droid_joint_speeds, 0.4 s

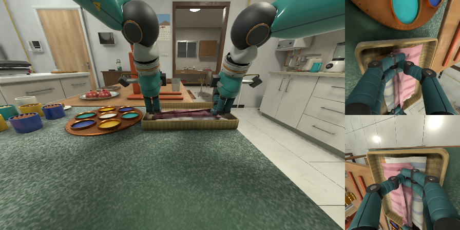R joints 100 63 -80 114 54 -73 -98, 573 -152 47, 51 -1 -86, -86 0 -51, 0, tips 0 -3 142, 12 5 144, -12 6 144. L joints 130 45 -114 107 -114 54 102, 571 56 48, 50 -2 -87, 87 0 50, 0, tips 0 -3 140, 12 -2 144, -12 2 142. Torso joints 396. Base. Head 0 22. Camera 190 0 180, 93 0 -38, 0 -100 0

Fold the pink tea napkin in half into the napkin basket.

[0.01, -0.01, 0.01, -0.03, 0.00, 0.00, -0.01, 1.00, 0.000, 0.000, 0.000, 0.000, 0.000, 0.000, 0.000, 0.000, 0.000, 0.00, 0.00, 0.01, -0.02, -0.01, 0.00, -0.01, 1.00, 0.000, 0.000, 0.000, 0.000, 0.000, 0.000, 0.000, 0.000, 0.000, 0.000, 0.000, 0.000, 0.000, 0.00, 0.00]
